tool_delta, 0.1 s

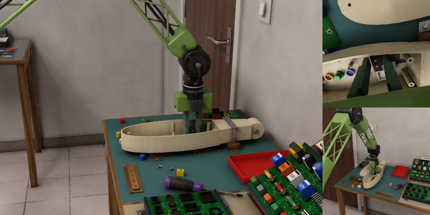R 99 580 1279, 0 100 2, 98 0 21, 27. Base. Camera 1414, 0 36 93, 100 0 0

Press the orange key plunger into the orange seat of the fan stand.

R500499486 B500500500
